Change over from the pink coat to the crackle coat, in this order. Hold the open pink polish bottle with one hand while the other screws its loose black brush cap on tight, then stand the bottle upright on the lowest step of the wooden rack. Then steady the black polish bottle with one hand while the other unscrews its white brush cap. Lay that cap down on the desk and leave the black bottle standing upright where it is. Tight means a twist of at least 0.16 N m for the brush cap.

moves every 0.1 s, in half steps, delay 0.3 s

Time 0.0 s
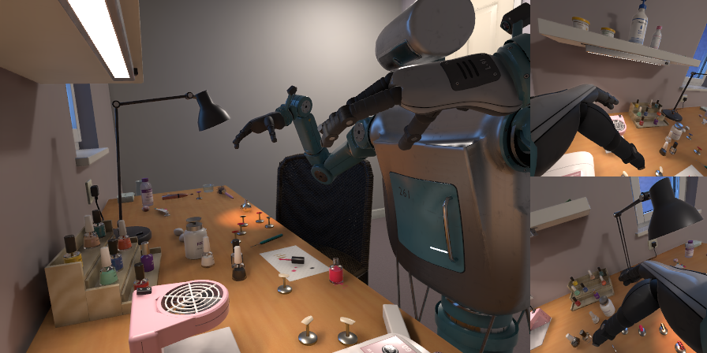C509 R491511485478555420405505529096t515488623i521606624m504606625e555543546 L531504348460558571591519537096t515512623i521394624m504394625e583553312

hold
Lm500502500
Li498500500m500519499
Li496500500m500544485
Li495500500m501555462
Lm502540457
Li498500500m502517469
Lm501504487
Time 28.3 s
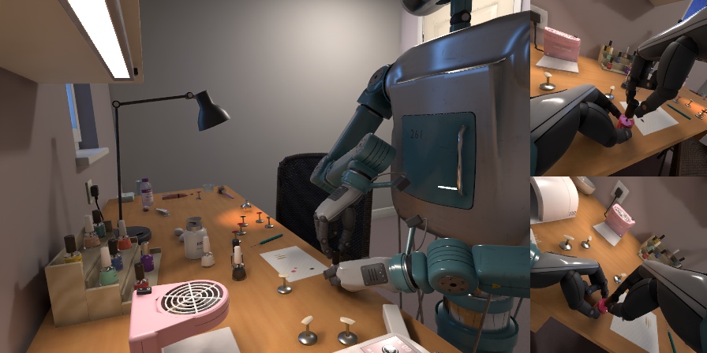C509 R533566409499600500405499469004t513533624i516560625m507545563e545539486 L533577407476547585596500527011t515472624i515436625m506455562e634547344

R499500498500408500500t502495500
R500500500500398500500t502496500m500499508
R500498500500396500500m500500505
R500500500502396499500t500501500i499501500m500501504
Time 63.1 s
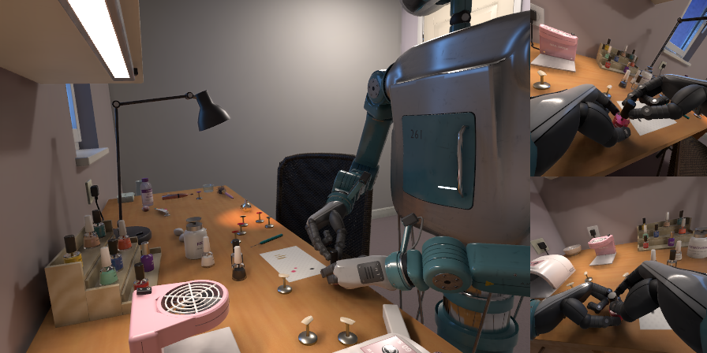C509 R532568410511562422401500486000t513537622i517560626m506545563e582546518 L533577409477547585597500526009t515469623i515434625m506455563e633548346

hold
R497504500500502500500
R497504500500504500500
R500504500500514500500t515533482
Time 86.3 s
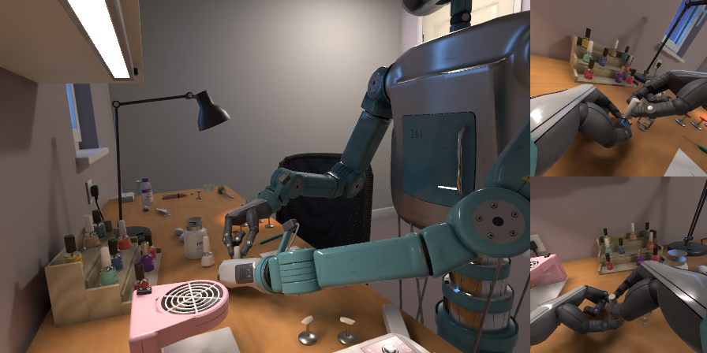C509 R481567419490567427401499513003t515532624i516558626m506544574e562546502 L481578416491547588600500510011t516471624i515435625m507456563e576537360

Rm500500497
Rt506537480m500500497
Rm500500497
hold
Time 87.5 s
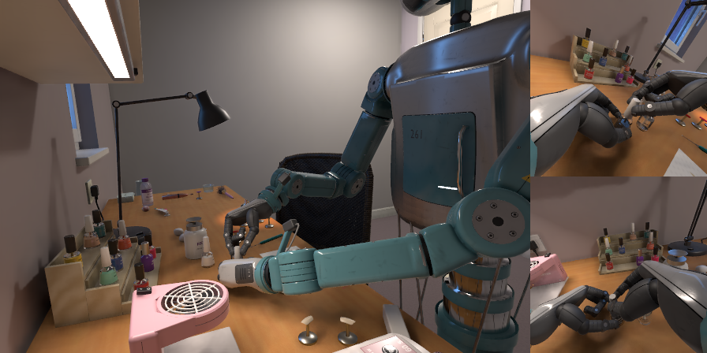C509 R481567419490567427401499513001t515535623i516557625m507544564e562546502 L481578416491547588600500510011t516471624i515435625m507455563e576537360

R496502498500460500500
R496502498499458498500
R496502498500458497500
R494502500500460497500
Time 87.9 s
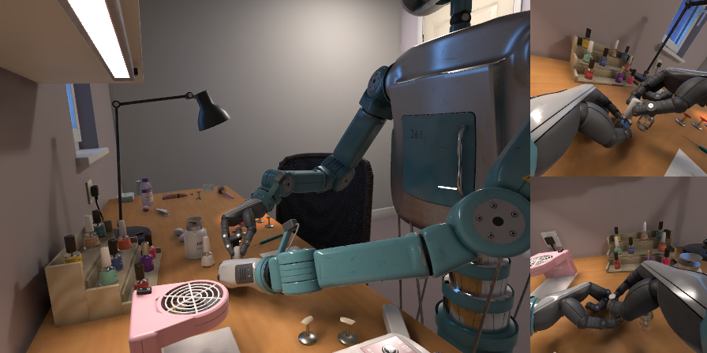C509 R481567419504567426400499494001t517534624i516557625m507545563e553540509 L481578416491547588600500510011t516471624i515435625m507455563e576537360

R496500498500462500500
R499500496500474500500t501540479i508464478
R502500496
hold
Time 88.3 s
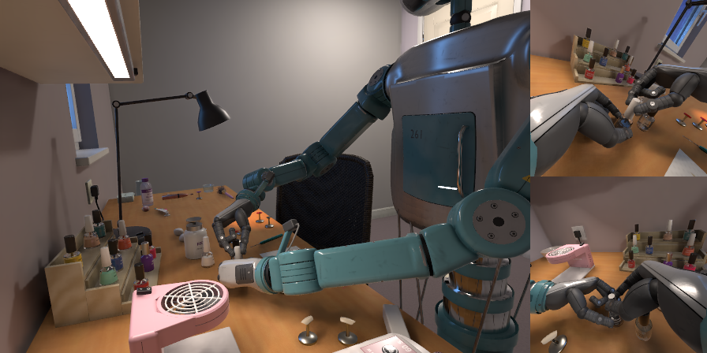C509 R480567419525568431406499466002t520533624i516555625m507545563e541529513 L481578416491547588599500510012t517472624i515436624m507455563e576538360

Lt500463483i506532485
R503500497500496497500t499541478
R503500497500484497500
R500500494500472497500
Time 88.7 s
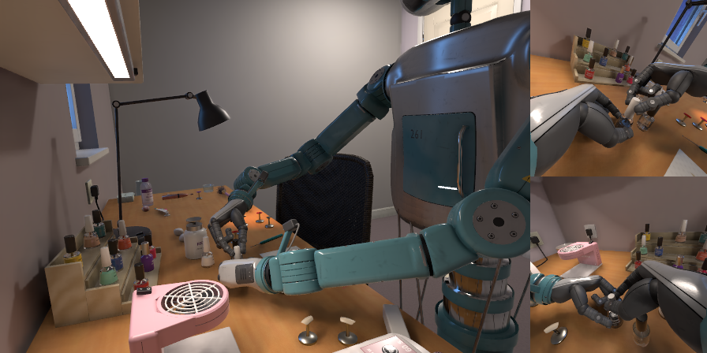C509 R480567419532568434410499456002t521533624i516555624m507545563e538527511 L481578416491547588599500510012t518473624i515436624m507455563e577538360

R499500496500466500500t498540478 Lt499464484
R500500494500464500500
R500500494500462497500
R499500493500462497500
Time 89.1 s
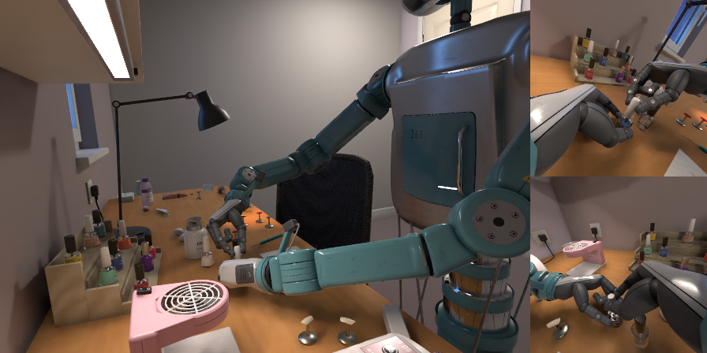C509 R479567419538568437415500448002t521533624i516555624m507545563e536527508 L481578416491547588599500510012t518473624i516436624m507455563e577538360

R501500492500462500500
R502498493500466500500t496542477i507466479
R503498495502476499500
hold
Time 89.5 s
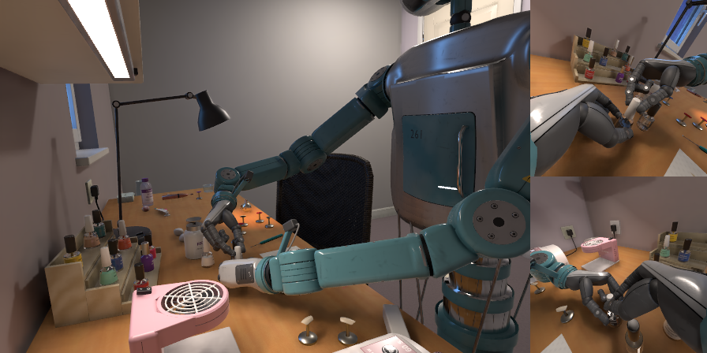C509 R479567419553567448430500428002t521532624i516554624m507545563e530523497 L481578416491547588599500510012t518473624i516437624m507455563e577538360

hold
L500502500
R504498499500500497500t498532487i505474486
R506498500500508497500t498512497i502491497
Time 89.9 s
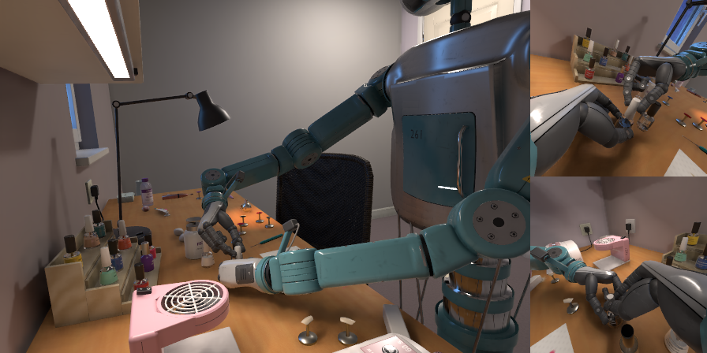C509 R479567418560568457443499418002t522532625i517554624m507545563e525518487 L481578416491547588599500510012t518473624i516437624m507455563e577538360

R504500502500518497500t500500499i500501500 Lt498463483i505530486
R505500503499526498500t500500499
R505500503500530500500t500499499i500502500
R505500503500534500500t500499500i500502500e529518565
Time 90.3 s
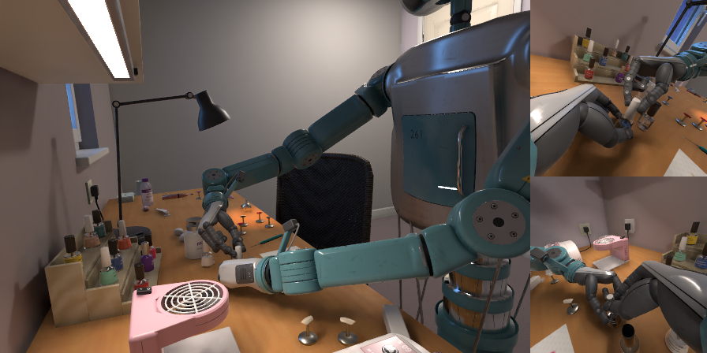C509 R479567418559568456440500420003t522531625i517553624m507545563e526520489 L481578416491547588599500510012t517473624i516437624m507455563e577538360

R505500503499538498500t499496500i499506500m500500502
R504500505499546498500t496496500i499510501m500501504
R505500506500552500500t495498500i499509501m500499507 Lt502464484i504532485
R508500503500552500500t495501500m500499504
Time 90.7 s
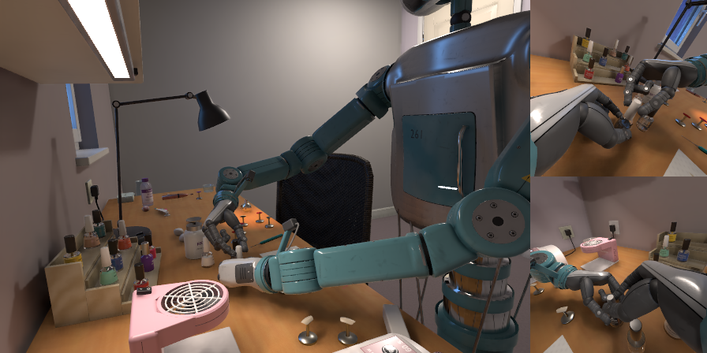C509 R480567418548568445425500434007t522528625i517556624m507545563e532525502 L481578416491547588600500510012t514472624i517436625m507455563e576537360

R510498499497548500500m500498505
R510498497497548500500m500499504
R507500499499552498500
R503500503500552500500t499501500m499500502
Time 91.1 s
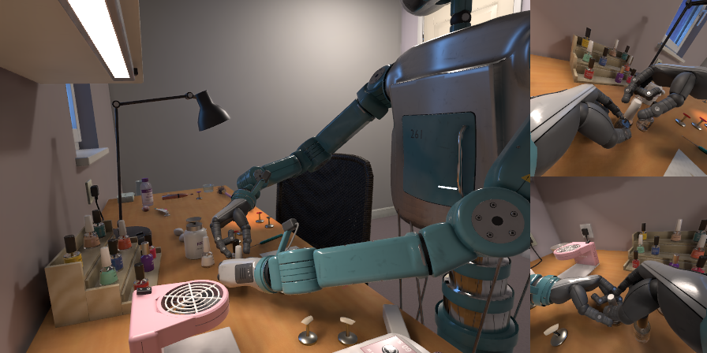C509 R480568419526568432406500465014t517525625i516566625m507544569e538526514 L481578416492547588600500510011t514472624i517436625m507455563e576537360

R500502506500546500500m499500502
R498502504500530500500
R498502501500514500500 Lt504464484
hold
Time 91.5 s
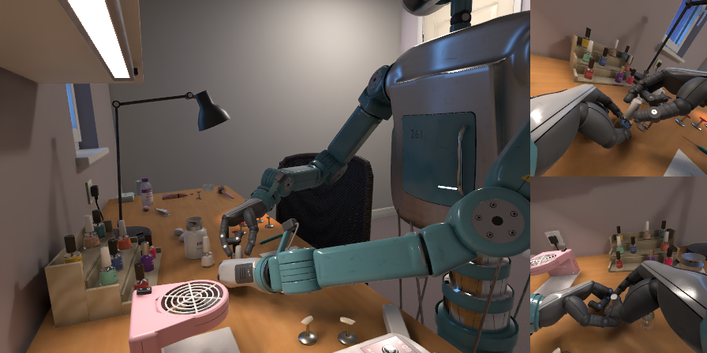C509 R481567418500567426400500500013t516527625i515567625m506543573e552538511 L481578416492547588600500510011t514472624i518436625m507455563e576537360

hold
hold
hold
R499502498504490499500
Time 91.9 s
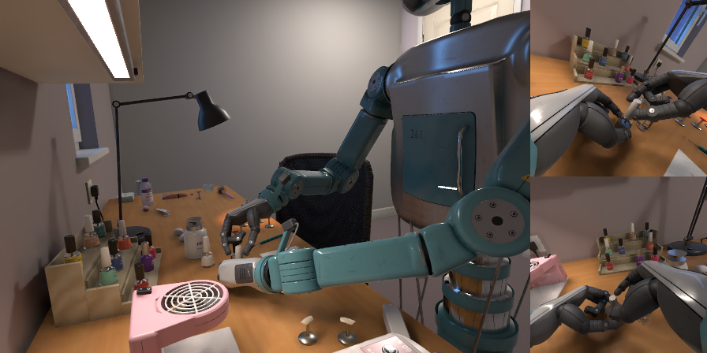C509 R481567419490567426401500514012t515527625i516567625m506543574e558543507 L481578416492547588600500510011t515472624i518436625m507455563e576537360

R497502500508480501500
R496504501510478499500
R498506501510482499500
R498508501506488500500
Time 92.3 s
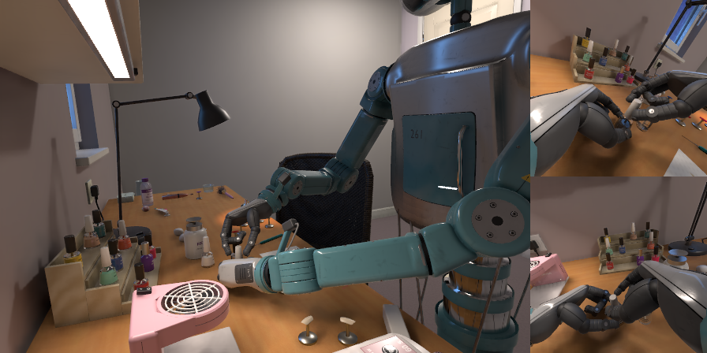C509 R481567419492568427401500511012t515527625i516567625m506543574e556542507 L481578416492547588600500510011t515472624i518435625m507455563e576537360

R499508498
R500506500
hold
hold
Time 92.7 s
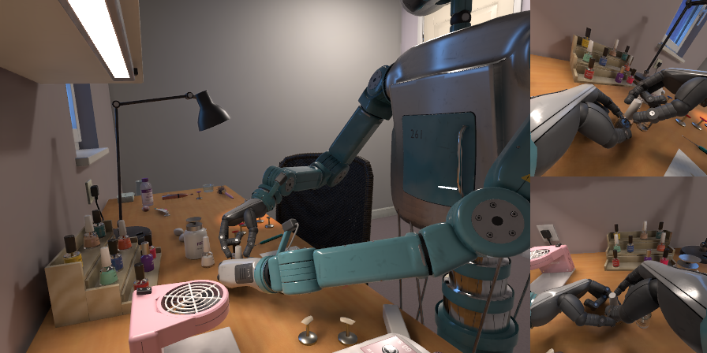C509 R481568419501572431400499498012t515527625i516567625m506543574e551538511 L481578416492547588600500510011t515472624i518435625m507455563e576537360

Lt505464484
Rt500504500i500497500
R499502498t500506500i500495500
Ri500495500
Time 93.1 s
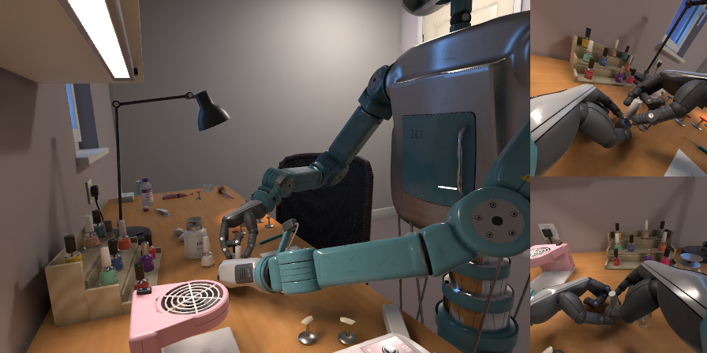C509 R481569419501572431400499497012t515527625i516567625m506543574e551538511 L481578416492547588600500510011t515472624i518435625m507455563e576537360

R500502500t500505500i500495500
Rt500500499i500495500
Ri500494500
Rt501517494i502485494m500500499
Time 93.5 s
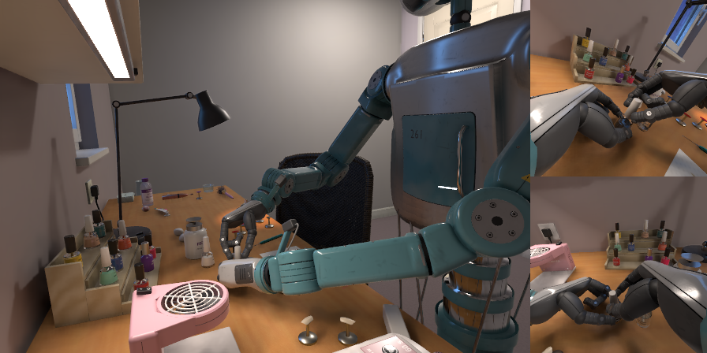C509 R481569419501572431400499497006t515532625i516563626m506543574e551538510 L481578416492547588600500510011t516472624i518435625m507455563e576537360

Rt504534486i506471485m501500497
Rt506544476i509462475
Rm500500497
Rm500500497
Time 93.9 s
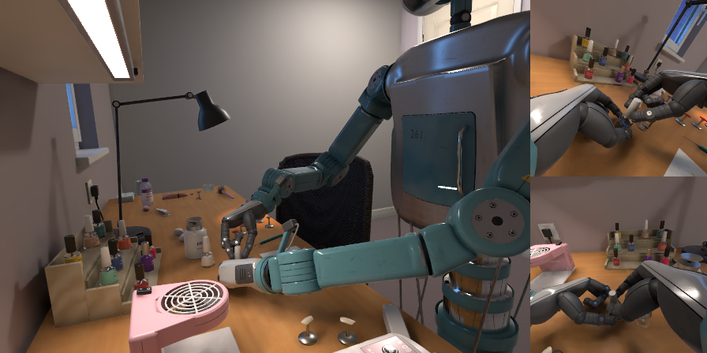C509 R481569419501572431400499497003t515532624i516559626m506543574e551538510 L481578416492547588600500510011t517472624i518435625m507455563e576537360

Rt506541477m500500497
Rm500500497
hold
Rm500500497
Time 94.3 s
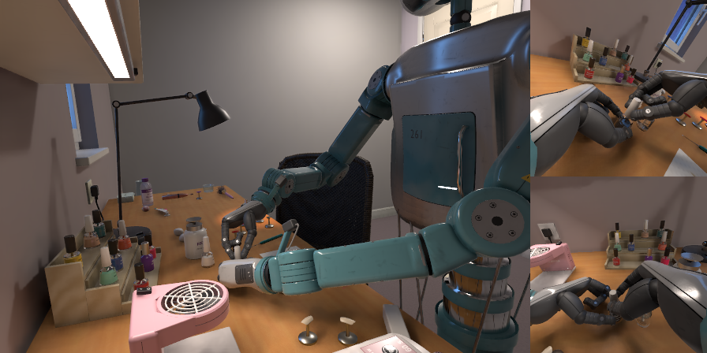C509 R481569419501572431400499497001t515535624i516559625m506543571e551538510 L481578416492547588600500510011t517472624i518435625m507455563e576537360

hold
Rm500500497
R499500498500498500500
R497500497502484499500m500501498
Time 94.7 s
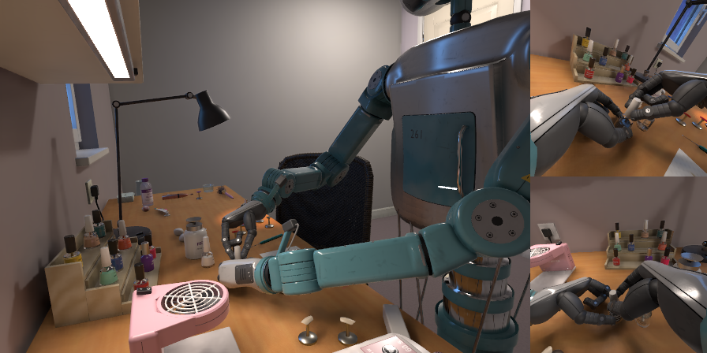C509 R481569419501572431400499497001t515535624i516559625m507544567e551538510 L481578416492547588600500510011t517472624i518435625m507455563e576537360

R495502497502470499500
R493502498500462500500
R494502500499462498500
R493502498499462498500
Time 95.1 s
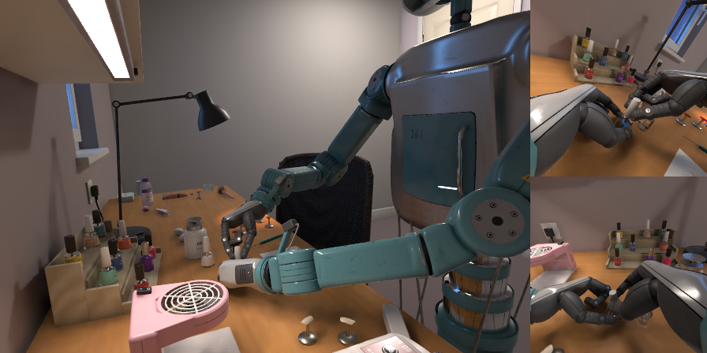C509 R481569419504572431400499493001t515535624i516559625m507544564e549536511 L481578416492547588600500510011t517472624i517435625m507455563e576537360

R495502497500462500500
R495500497500462500500t501542476i508464477m500501499
R496500495500464500500
R498498494499476498500
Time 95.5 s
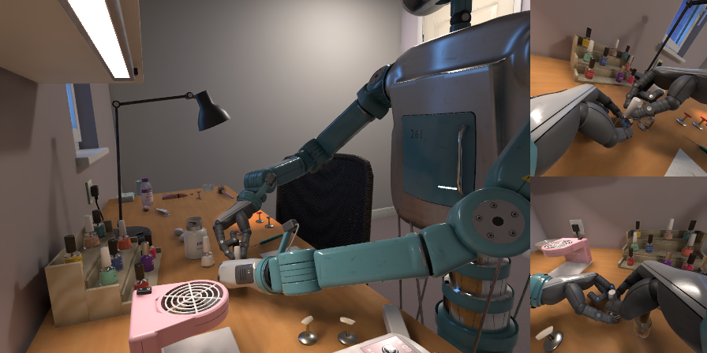C509 R480570419523572435406500466002t519534624i516557624m507545564e538526514 L481578416491547588599500510011t518472624i517435625m507455563e576537360

hold
R502500499t498538481i507469483m500500499
Rt497536482i506471484
Rt498540479i507467481
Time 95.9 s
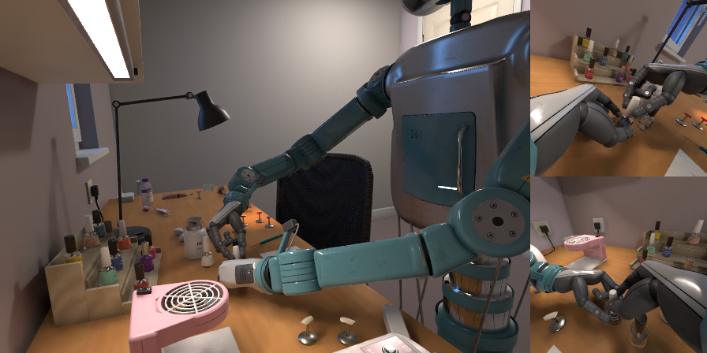C509 R480570418537572442416500446002t520534624i516557624m507546563e533523509 L481578416491547588599500510011t519472624i517435625m507455563e576537360

Rt499543476i508464478
R499500498500492500500
R497500497500480500500
R497500497500470500500t498543476
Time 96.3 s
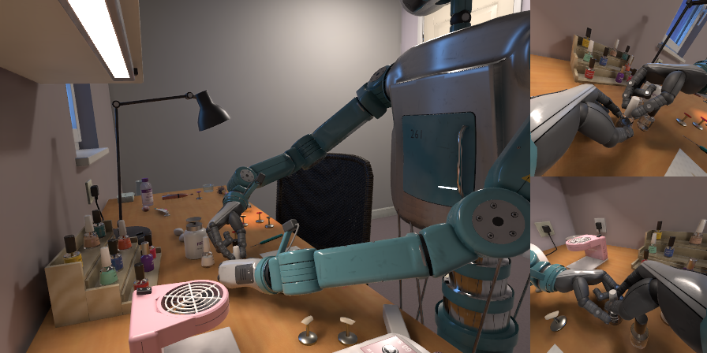C509 R480570418538572442416500445003t520533624i516557624m507546562e533523509 L481578416491547588599500510011t519472624i517436625m507455563e576537360

R497500497500466500500
R499502496500466500500
R498502494503466500500
R498502494503466500500
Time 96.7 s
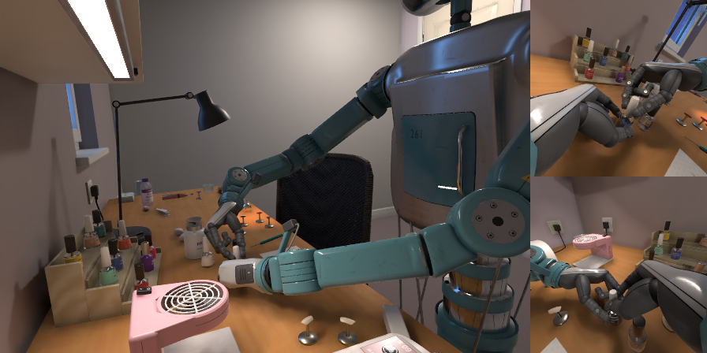C509 R480570418544572447423500436002t520534624i516557624m507546562e531523504 L481578416491547588599500510012t520472624i517436625m507455563e576537360

R499502496500466500500
R502502496500474500500t495544475 Lt498464484i504532485
hold
R504500499502494499500t493543476i507464478
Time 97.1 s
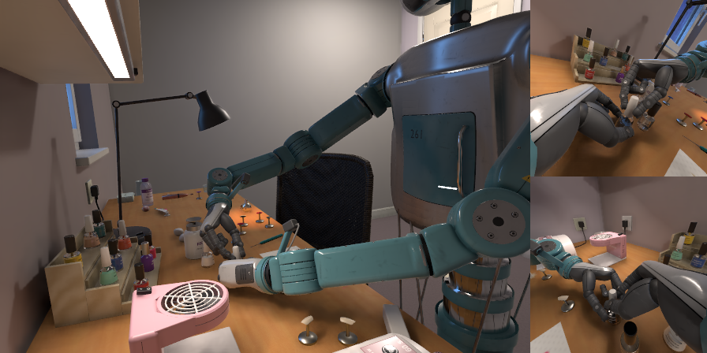C509 R479570418555573459441500420002t522533624i516557624m507546562e526519491 L481578416491547588599500510012t520472624i517436625m507455563e576537360

hold
hold
hold
R501502504500514500500
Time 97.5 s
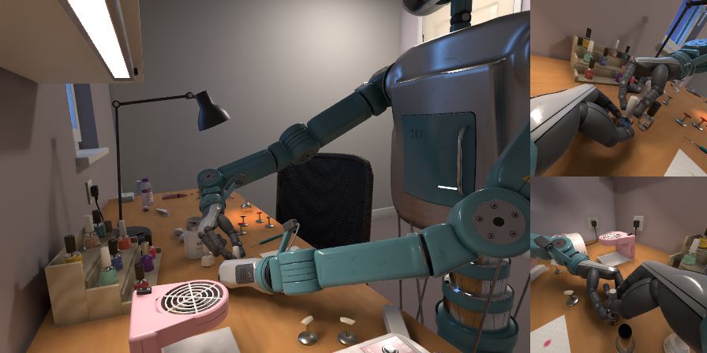C509 R479570418560572465450500413002t522534624i516557624m507546562e523514481 L481578416491547588599500510012t520473624i516437624m507455563e577538360

R502502506500530500500t492544475i507464477 Lt497463483
R507500508500538500500e532536602 L501500502
R507500505500540500500t492543475 L502500499
R510498499499540498500 L503498492
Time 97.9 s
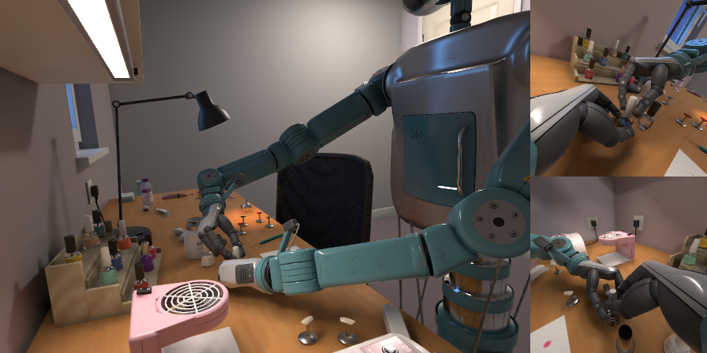C509 R479570418558572463447500415002t522534625i516556624m507546562e524516485 L481578416491547588599500510012t520473624i516437624m507455563e577538360

R515494493499538498500 L508494485
R518494484499532498500 L514492480
R520496477498522501500 L516494476
R517500477498514501500 L515500474
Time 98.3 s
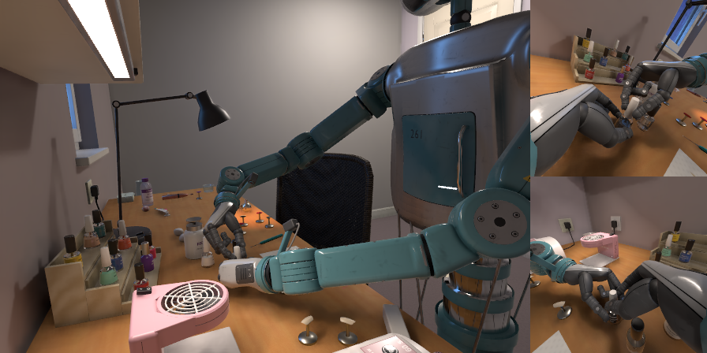C509 R480569418546573449425500434003t519533625i516557624m507546562e530522503 L481578416491547588599500510012t517472624i516436625m507455563e577538359

R513502478 L513502478
R508502485500502500500 L511504485
R503502492 L506504492
R500502497
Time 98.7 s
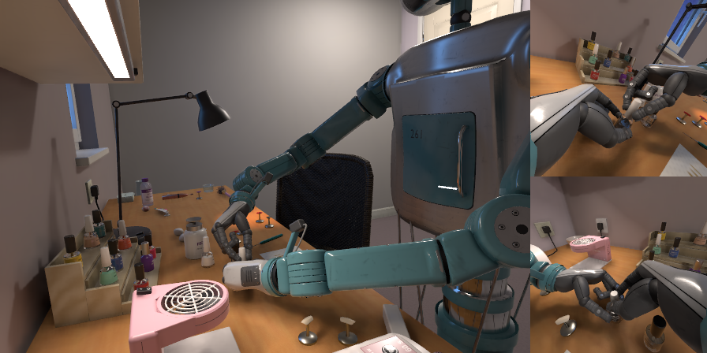C509 R484569413535572441414500449002t516534624i517557624m507546562e533522510 L484577411491547588599500510012t516472624i516436625m507455563e581539354

R500500500
hold
hold
Rt499535484i505469483 Lt500470488i504527489
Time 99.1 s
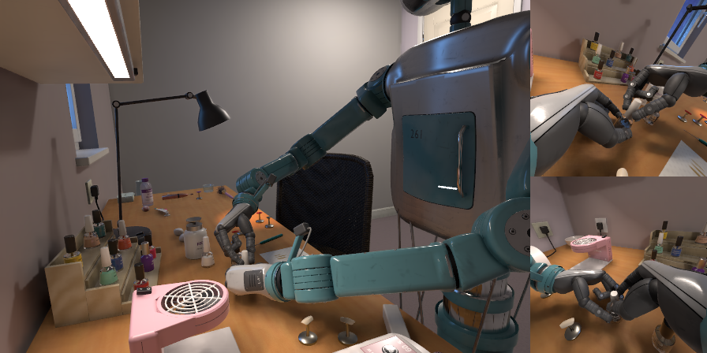C509 R485569411535572440413500450002t516534624i517557624m507546562e533523509 L485578409491547588599500510012t516472624i516436625m507455563e582540353

Rt498514495i502487495 Lt500488497i502511497
R500500500500500500500t500499500i500501500 L503500500t500501500i499500500
R500500500500502500500 Lt500501500i499499500
Rt499499500i500502500 Lt500501500i500499500
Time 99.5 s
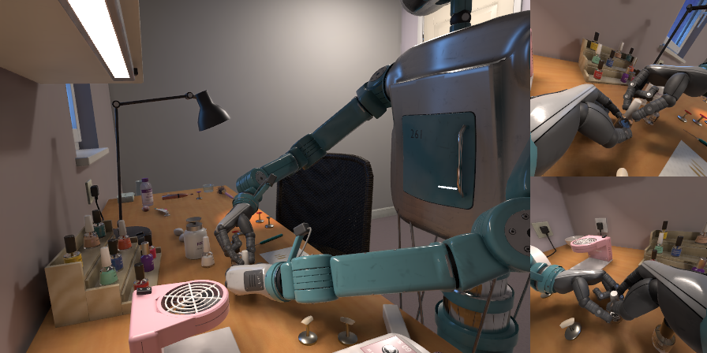C509 R485569411535572440413500450002t516534624i517557624m507546562e533523509 L485578409491547588599500510012t516472624i516436625m507455563e582540353

R501500502500504500500i500502500 Lt499502500i500499500
R501500502499508498500t499495499i500505500m500500501 Lt499506500i500496500m500500501
R503502500499514498500t498494499i499507500m500499505 Li499494500m500501505
R506502500497526500500t499496499m500498507 L500500500t499503500m500500506
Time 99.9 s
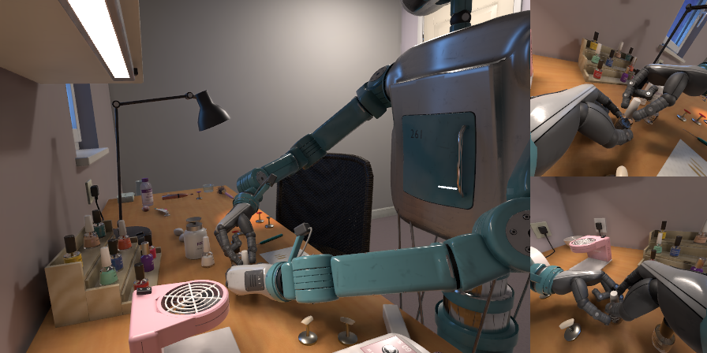C509 R485569411534572440413500451006t517531625i516559625m507546562e533523509 L486578409492547588600500510015t516474624i516433625m507455563e582540353

R508500501497536500500t499499500i499502501m500498507 Li500499500m500500506
R508500501494548500500t500501500m499499506 Lt500499500i500501500m500500506
R506502500494556500500m499500505
R505502503494562500500t500501500m500500502 Lm500500503
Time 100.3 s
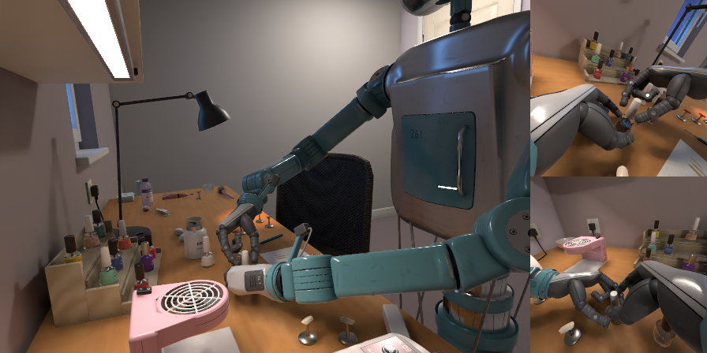C509 R485570411527572436408500461014t515526624i516566625m507544567e535525511 L486578409492547588600500510023t515479624i515427625m507456567e582540353

R505502503494566500500m500501502
R508504501494566502500
R508506501494566502500e591550409
R510504499496566501500m500500501e560528419
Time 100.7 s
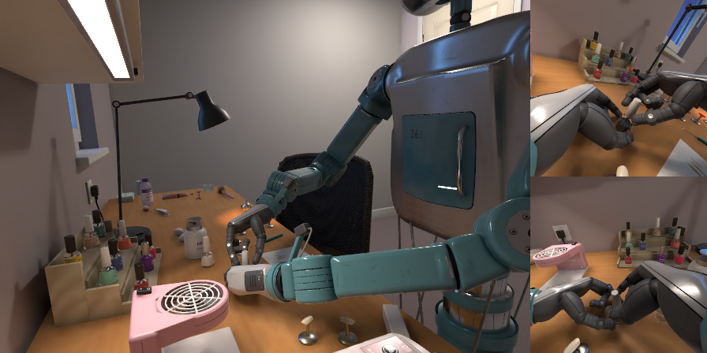C509 R486569411501569427400500498013t515527624i515566626m506543573e551540507 L486578409492547588600500510022t515479624i515428625m507456573e582540353

R509502495496566501500e527512430
R509504492495564504500e501500433
R508504491497562505500e484492432
R506500492498554504500e488490431
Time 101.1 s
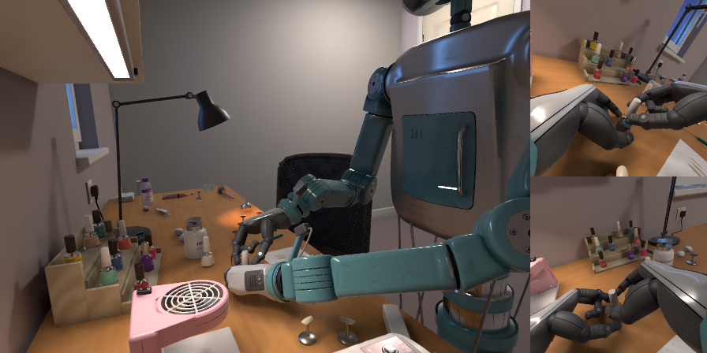C509 R486570412466565432411500545013t515527624i515566626m506544574e569550491 L486578409492547588600500510021t515478624i515428625m507456574e582540353

R505498493497544503500e490490440
R503500495498526501500e493492464
hold
hold
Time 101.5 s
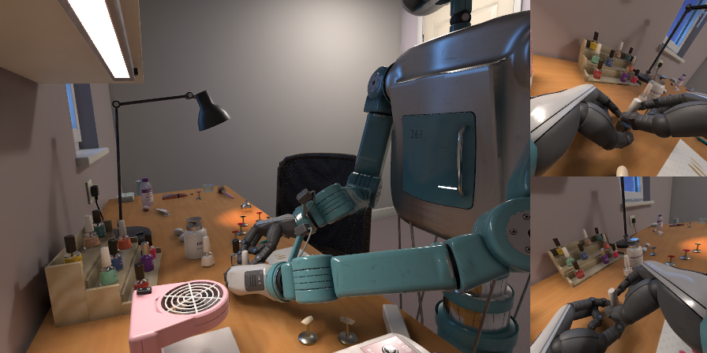C509 R487570411438562452438499579013t515527624i515566626m506544574e569549477 L486578409492547588600500510021t515478624i515428625m507456574e582540353

L500500503t500498500i500502500
L498500504t500495500i500505500
L498500504
Lt500496500i500505500
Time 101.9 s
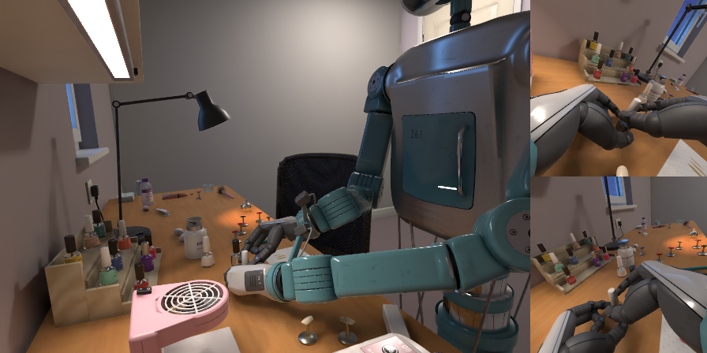C509 R487570411432561459448500585013t515527624i515566626m506544574e568548472 L486578409492547588600500510021t515478624i515428625m507456574e582540353

Lt500496500i500505500
Lt500494498i501507498
Lt502478493i503522492m500500498
L500502500t504464485i506534484m500500497
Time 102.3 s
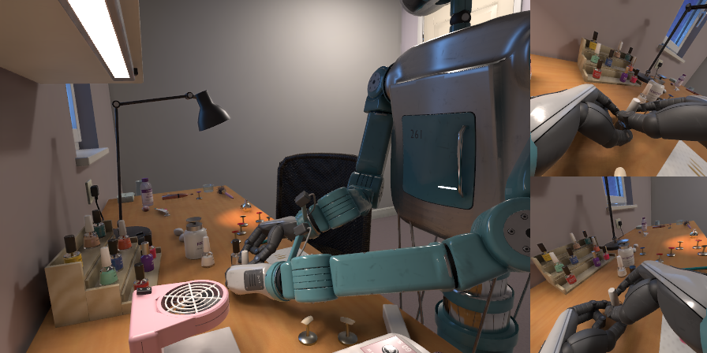C509 R487570411432561459448500585013t515527624i515566626m506544574e568548472 L486578410492547588600500510015t515474624i515432626m507456574e582540353

Lt505461482i507537481m500500497
Lt504460482i507537481m500500497
L500504500m500500497
Lm500500497
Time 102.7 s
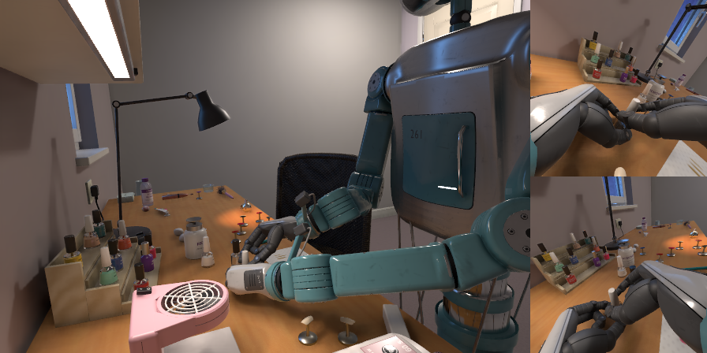C509 R487570411432561459448500585013t515527624i515566626m506544574e568548472 L486578410492547588600500510012t515472624i515435625m507456572e582540354

Lm500500497
hold
R500500500 Lm500500497
hold
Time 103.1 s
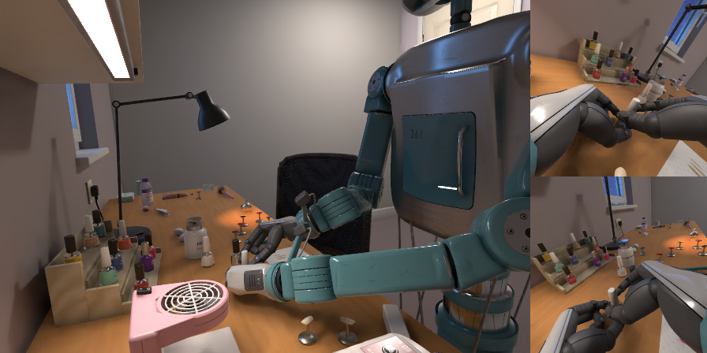C509 R487570411432561459448500585013t515527624i515566626m506544574e568548472 L486578410492547588600500510011t516471624i516435625m507456568e582540354

Rt500502500i500496499 Lt504461481m500500497
R498500501t500504500i500494500
R498500504e488498510
Rt500504500i500501500e482496513
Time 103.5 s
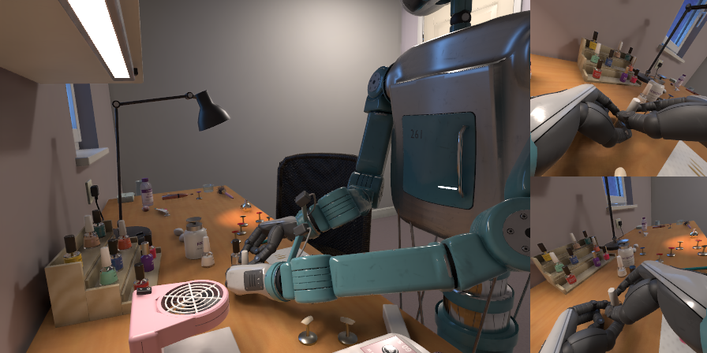C509 R487570411432561459448500585013t515527624i515566626m506544574e568548472 L486578410492547588600500510011t516471624i516435625m507456565e582540354

R498500501t500503500
Rt500503500
Rt500504500
Rt500502499i500496499
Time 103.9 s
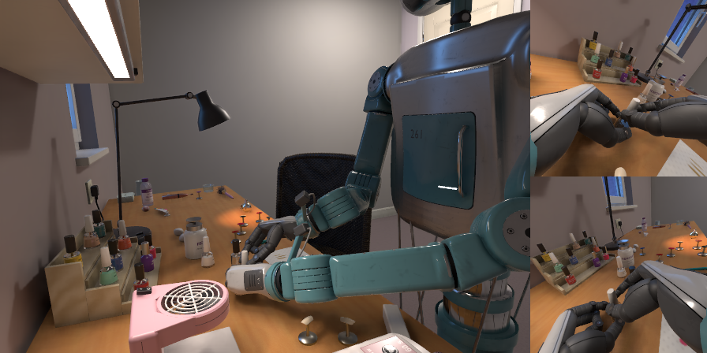C509 R487570412432561459448499585007t516531624i515562626m506544574e566548473 L486578410492547588600500510011t516471624i516435625m507456563e582540354

Rt501515495i502483495m500500498
Rt503529486i505470486m500500497
Rt505540478i508463478m500500497
R500500500m500500497
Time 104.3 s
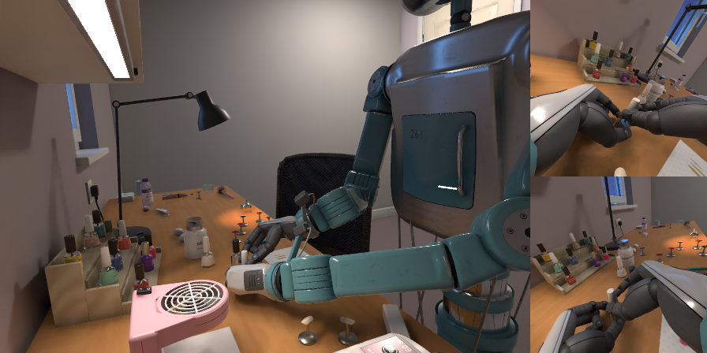C509 R487570412433561459448500585005t516533624i515563625m506544575e565548474 L486578410492547588600500510011t516471624i516435625m507456563e582540354

R500500500i507464478m500500497
Rm500500497
Rm500500497
R500500500500498500500
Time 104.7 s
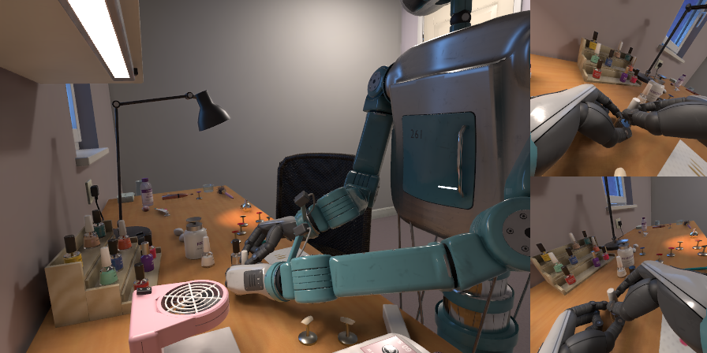C509 R487570412432561459448500585001t516535623i516559624m506544571e565548474 L486578410491547588600500510011t516471624i516435625m507456563e582540354

R498500501500484500500m500500497
R495500504500468500500e488504560
R495500507500460500500m500500497
R494500505500460500500
